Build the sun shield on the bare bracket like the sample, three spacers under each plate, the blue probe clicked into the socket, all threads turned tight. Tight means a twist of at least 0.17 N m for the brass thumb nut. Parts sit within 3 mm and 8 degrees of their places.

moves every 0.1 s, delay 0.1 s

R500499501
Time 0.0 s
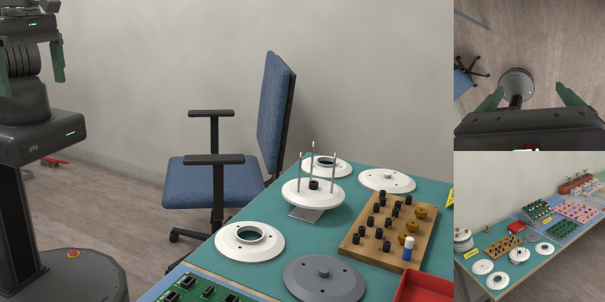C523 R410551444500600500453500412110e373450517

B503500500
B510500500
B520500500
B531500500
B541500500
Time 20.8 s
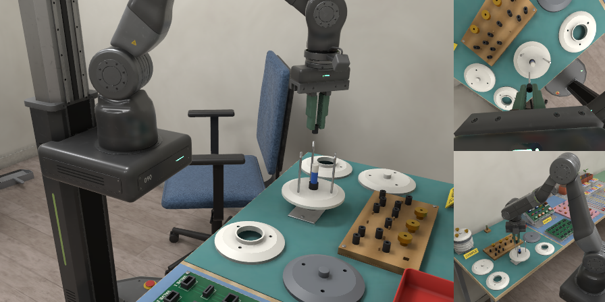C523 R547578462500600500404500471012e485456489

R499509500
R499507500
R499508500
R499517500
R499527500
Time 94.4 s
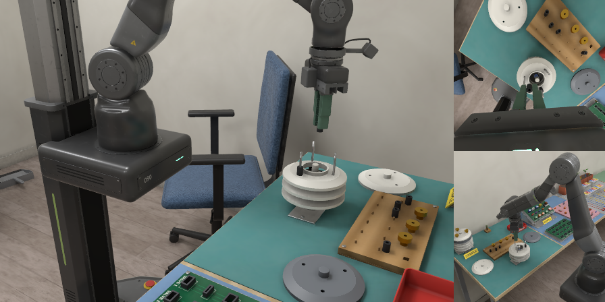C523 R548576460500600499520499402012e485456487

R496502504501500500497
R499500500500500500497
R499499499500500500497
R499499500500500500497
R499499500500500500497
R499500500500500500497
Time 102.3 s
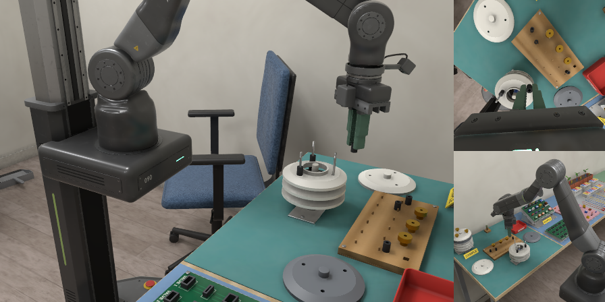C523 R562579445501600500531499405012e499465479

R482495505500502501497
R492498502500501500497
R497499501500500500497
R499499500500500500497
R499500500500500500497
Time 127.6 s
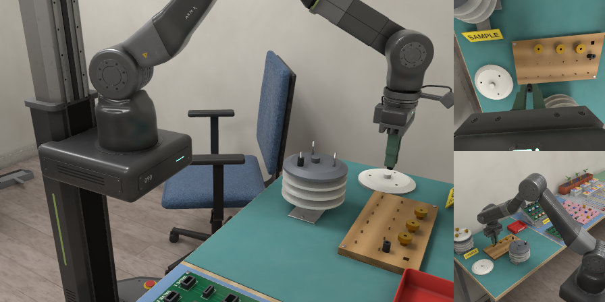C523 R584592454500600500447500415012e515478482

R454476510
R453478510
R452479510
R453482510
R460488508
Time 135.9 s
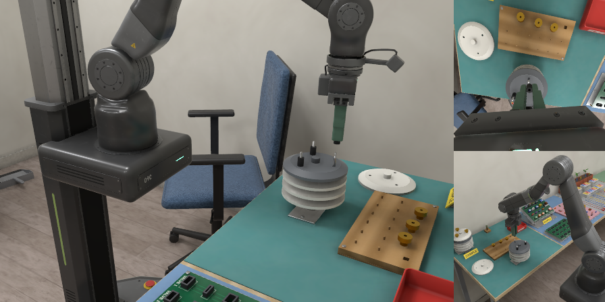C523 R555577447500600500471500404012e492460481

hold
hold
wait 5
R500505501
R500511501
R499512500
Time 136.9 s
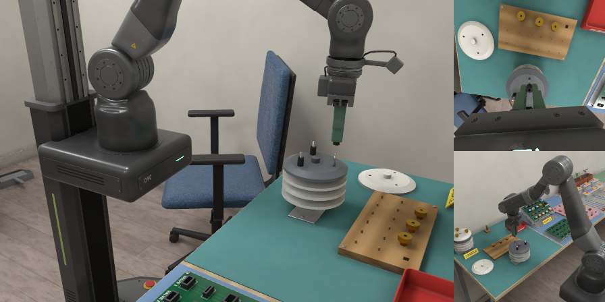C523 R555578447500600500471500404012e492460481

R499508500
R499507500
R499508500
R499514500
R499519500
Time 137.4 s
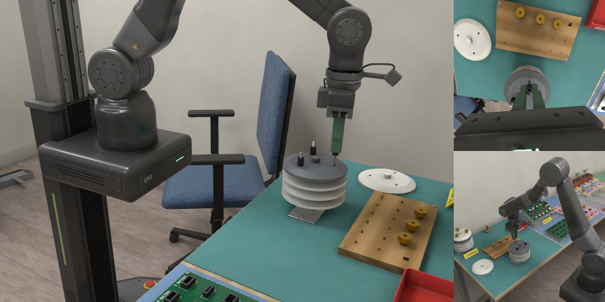C523 R555584447500600500471500404012e495462480

R499515500
R499508500
hold
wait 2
R499499501500500500520
hold
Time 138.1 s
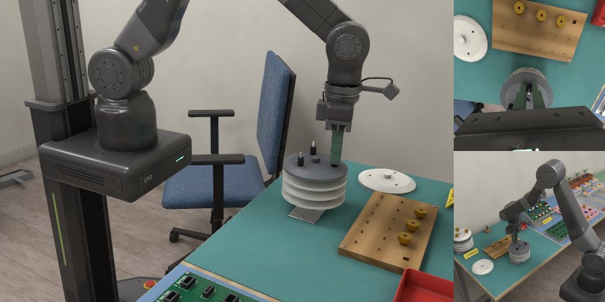C523 R555589447500600500471500404012e499465479

hold
hold
hold
hold
R499492500
R499479500
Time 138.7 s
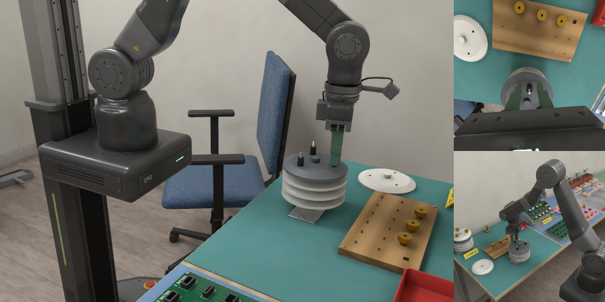C523 R555589447500600500471500404032e499465479

R505471505
R516471514
R527481524
R534496530
R536509532
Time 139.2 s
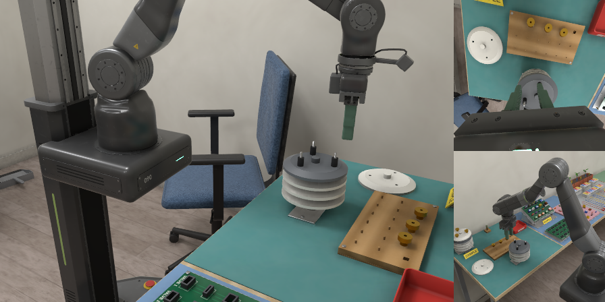C523 R564577454500600500471500404032e496462484

R536516532
R535519531
R534522530
R533525529
R531528528
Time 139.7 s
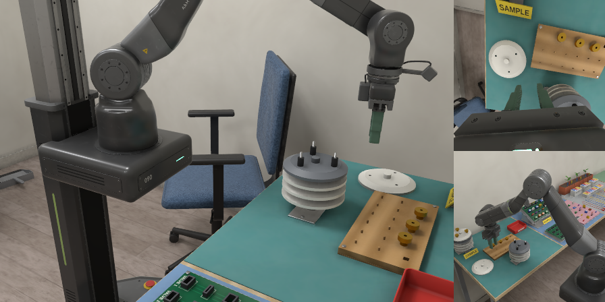C523 R584588471500600500471500404032e510473491

R529531526
R526535523
R520536517
R512533510
R505523505
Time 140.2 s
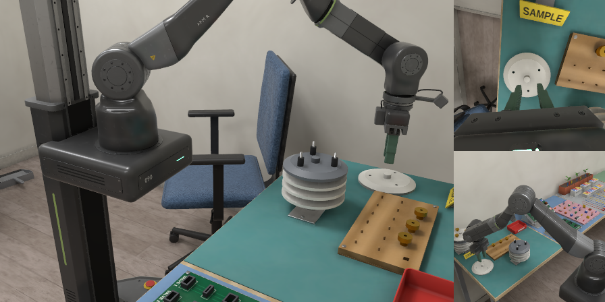C523 R598606483499600500471500404032e525489497

R500510501
hold
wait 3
R499499500
R499500500
R499507500
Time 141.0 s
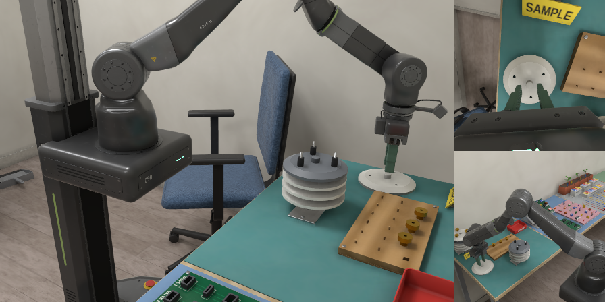C523 R599610483500600500471500404032e528493498

R499514499
R498513499
R498508499
R499504500
R499501500
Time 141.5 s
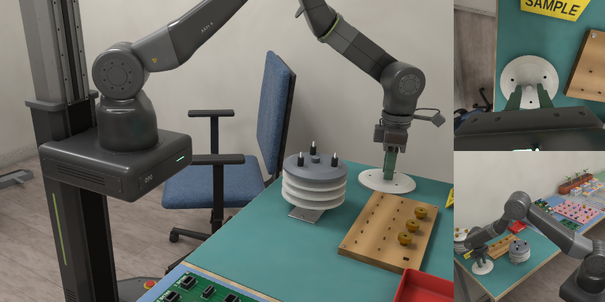C523 R599616483500600500471500404032e530496498

hold
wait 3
R499498499
hold
R499499499
hold
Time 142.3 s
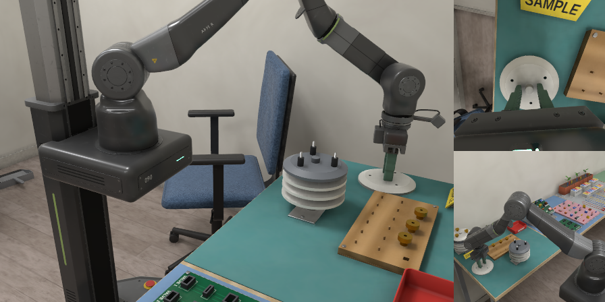C523 R599616483500600500471500404032e530496498

hold
R499499500500500500480
hold
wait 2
R499497499
R499485499500500500494
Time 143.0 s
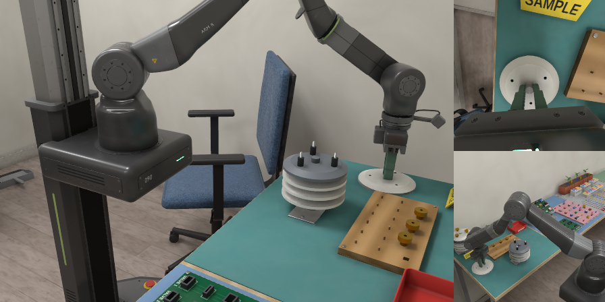C523 R599616483500600500471500404017e531496498

R498471499
R498458500500499500500
R497451499500497500500
R492449496500494500500
R485451491500491500500
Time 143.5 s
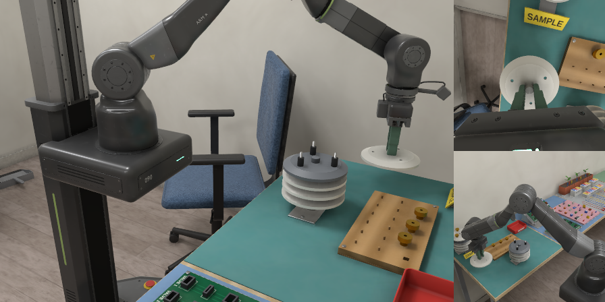C523 R598597483500600500474500403017e524487498

R478454487500488500500
R473458484500486500500
R468463481500485500500
R464468478500484500500
R461473477500484501500
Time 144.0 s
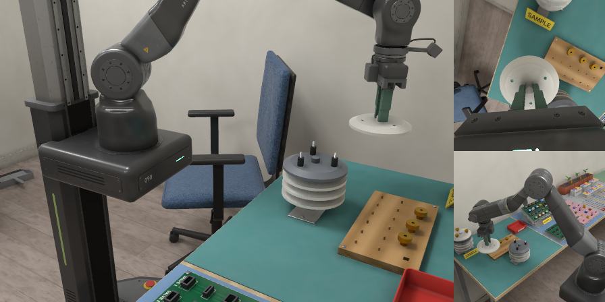C523 R585575475501600500499500400017e508471494

R459477476500484501500
R458483475500484500500
R456489473500484500500
R455497473500484501500
R457505474499485500500
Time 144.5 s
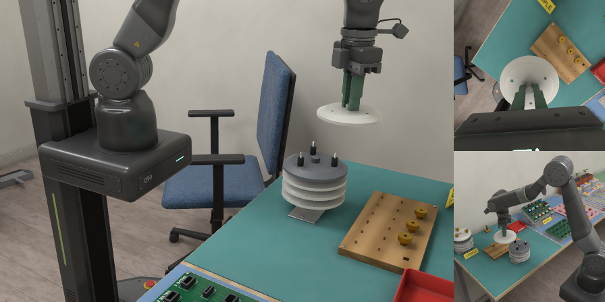C523 R562566461500600500529500404017e490459489

R462518478499487500500
R469530482500490500500
R482534489500493501500
R493530496500496500500
R498518500
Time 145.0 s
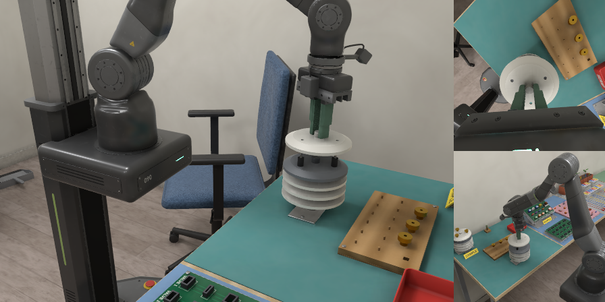C523 R547579452500600500547500412017e486457484

hold
hold
hold
hold
R499500500
hold
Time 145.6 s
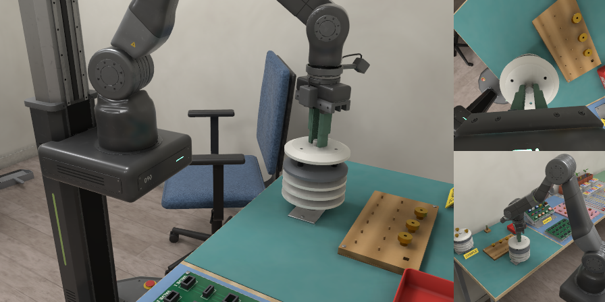C523 R547582452500600500547500412017e489458483

hold
hold
hold
R499499501
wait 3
R499500501500499500500
R499502501
R499504501
R499505500
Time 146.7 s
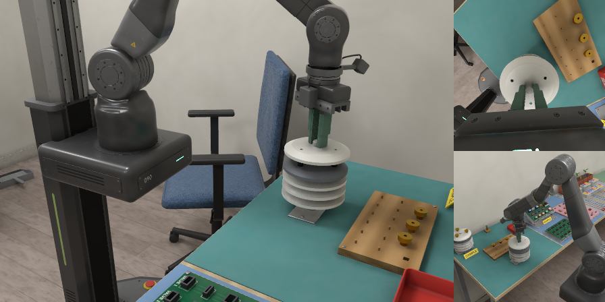C523 R547583452500600500548500412017e489459483

R499505500
R499504500
R499504500
R499503500
R499502501
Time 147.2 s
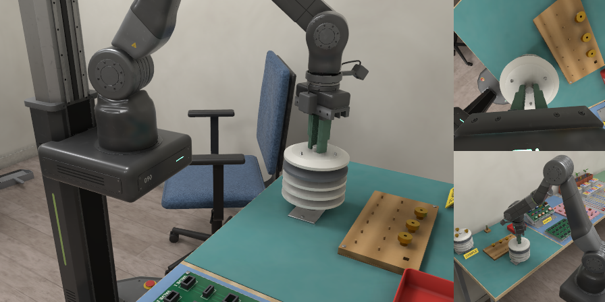C523 R547586452500600500548500412017e491460483

hold
hold
hold
R499500500500500500517
hold
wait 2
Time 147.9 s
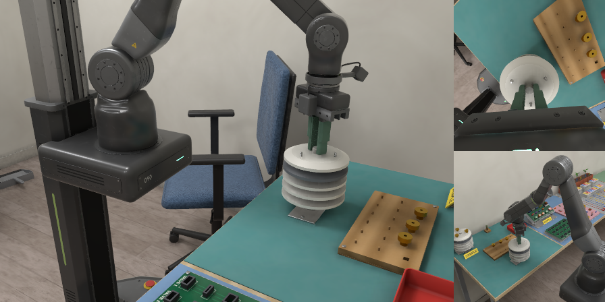C523 R547586452500600500548500412017e492460483

hold
hold
R500492499
R503480498500499500500
R513476491500496500500
R527483482500492500500
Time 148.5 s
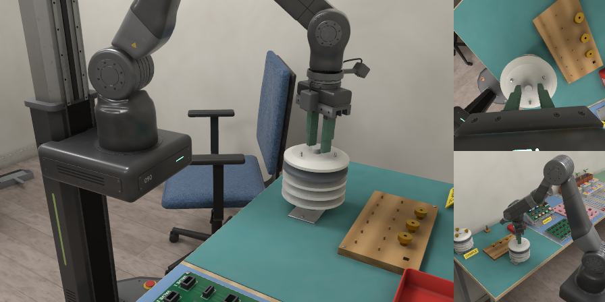C523 R548583452500600500548500412034e490459483

R538496475500490500500
R542507472500488500500
R542514473500486500500
R540519474500486500500
R538523476499486499500
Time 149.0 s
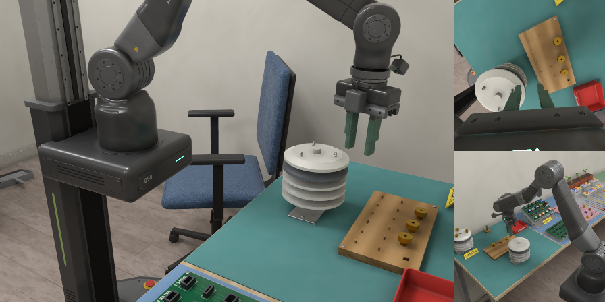C523 R567582439499600500565501424034e503468476

R536526477499486499500
R533530478500487499500
R530535480500488499500
R522536485500490499500
R513534492500493499500
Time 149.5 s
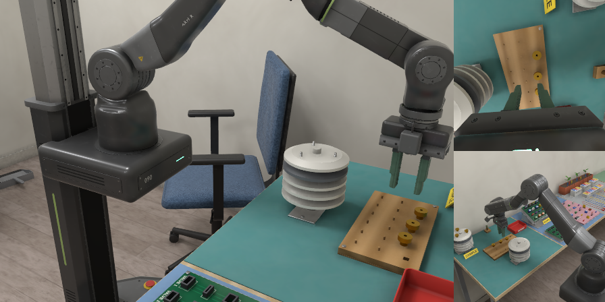C523 R586597427499600500582501442034e520488467

R505524497
R501511499499499499500
hold
hold
R500499500500500500500
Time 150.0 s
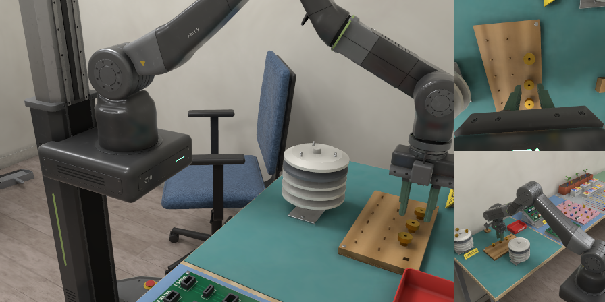C523 R590608424500600500585500448034e525496465

R500499500
hold
hold
R499506501
R500513501
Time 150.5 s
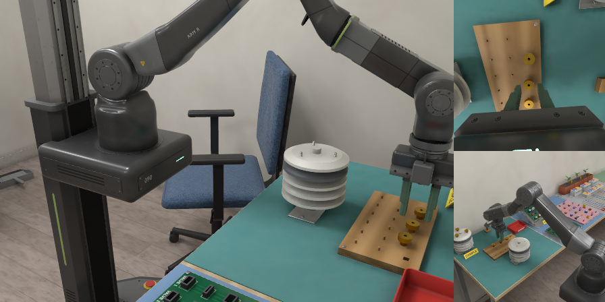C523 R590608424500600500585500448034e525497465

R500513500
R499508500
R499503500
hold
hold
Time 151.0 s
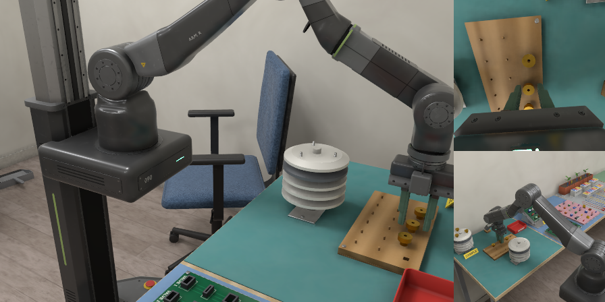C523 R591613424500600500585500448034e527500464

hold
R499499500500500500466
hold
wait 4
R498491501500498500500
R498476502500496500500
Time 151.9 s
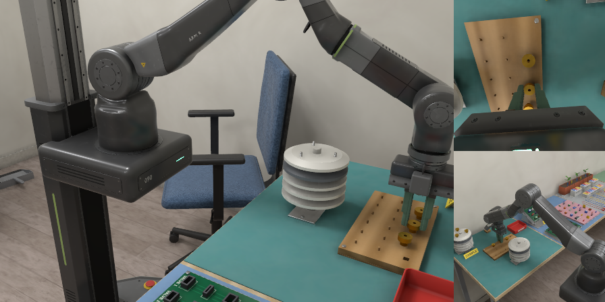C523 R591613424500600500585500448022e527500464

R493462506500488500500
R484455513500477500500
R475455521500468500500
R469460526500462500500
R465467529500458500500
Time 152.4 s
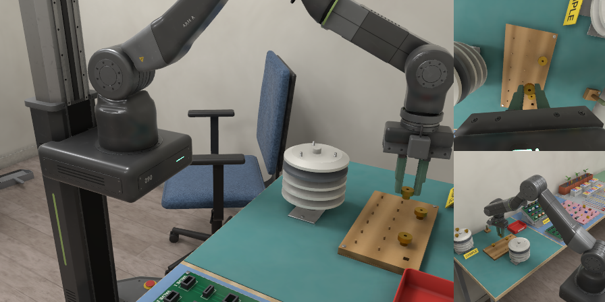C523 R585595430500600500597500477022e518485469

R463472531500456501500
R462476533500456501500
R460479534500456501500
R459481535501458500500
R458483536501462500500
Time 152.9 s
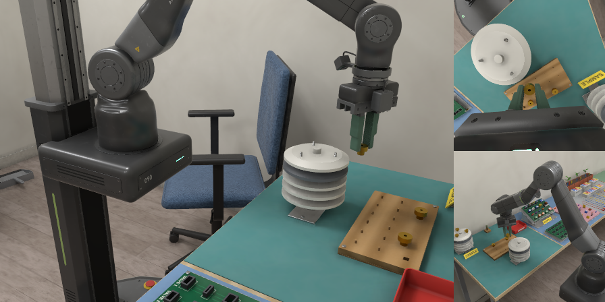C523 R565580447500600499584500555022e499465481

R462488533500469500500
R469494527500478501500
R479499517500487501500
R490500507
hold
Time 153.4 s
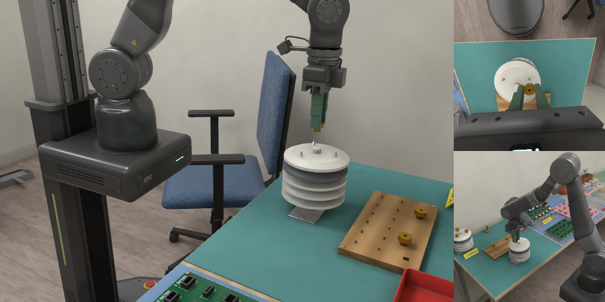C523 R547576462500600499547501588022e484455489

R500500500501500500500
hold
hold
R499499500
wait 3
R499505500
R498511499
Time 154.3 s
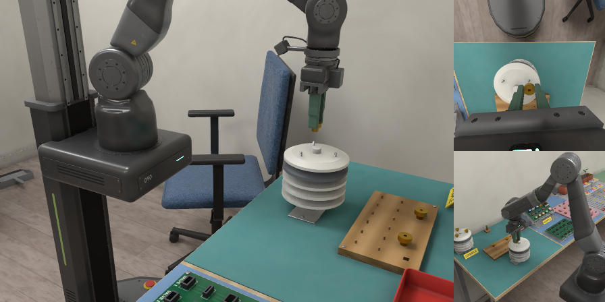C523 R547576462500600500546500589022e484455489

R498513499
R498510500
R499508500
R499506500
R499504500
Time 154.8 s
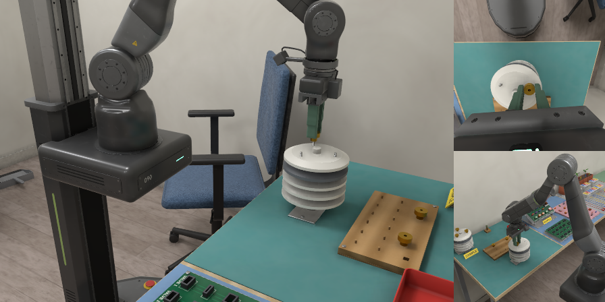C523 R547581462500600500546500589022e487457488

R499503500500504500500
R499501500500525500500
R499501501499547500500
R499501501499558500500
R499501501500561500500
